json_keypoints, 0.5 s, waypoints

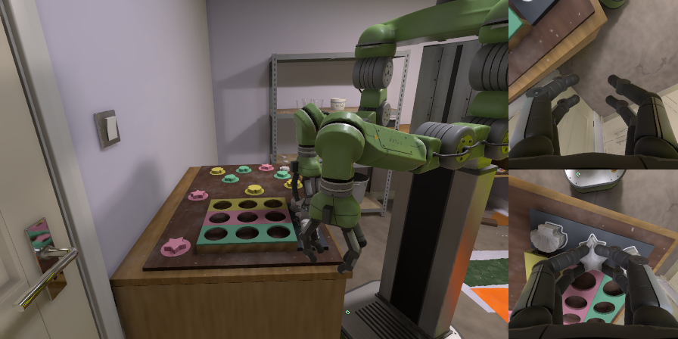R 461 -59 97, -1 0 -100, 11 99 0, 6, tips 18 -13 144, 18 10 143, -18 20 146, -18 -22 147. L 581 197 105, 0 0 -100, -51 86 0, 41, tips 19 29 146, 18 -29 147, -18 -30 147, -18 29 147. Base. Camera 903 541 456, -39 -86 -33, -91 42 -3
{"right": {"points": [461.3, -58.2, 217.4, 459.2, -71.5, 97.4, 462.0, -45.5, 97.3], "thumb": [18.2, -12.6, 143.6], "index": [18.4, 9.6, 142.9], "middle": [-18.4, 20.4, 146.1], "ring": [-18.4, -21.7, 146.6]}, "left": {"points": [581.6, 197.6, 224.8, 565.8, 223.6, 104.7, 596.8, 170.7, 104.8], "thumb": [18.6, 28.7, 146.5], "index": [18.4, -28.5, 146.7], "middle": [-18.4, -29.6, 147.0], "ring": [-18.4, 28.9, 146.7]}, "base": [0.0, 0.0, 0.000]}

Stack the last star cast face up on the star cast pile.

{"right": {"points": [460.4, -60.0, 207.4, 458.5, -72.3, 87.4, 461.0, -48.4, 87.3], "thumb": [18.2, -11.7, 143.2], "index": [18.4, 7.8, 142.1], "middle": [-18.4, 7.9, 141.8], "ring": [-18.4, -8.4, 142.5]}, "left": {"points": [580.6, 196.8, 225.6, 565.7, 223.2, 105.5, 596.3, 170.4, 105.7], "thumb": [18.6, 28.8, 146.5], "index": [18.4, -28.8, 146.8], "middle": [-18.4, -29.4, 147.0], "ring": [-18.4, 28.5, 146.6]}, "base": [0.0, 0.3, 0.000]}
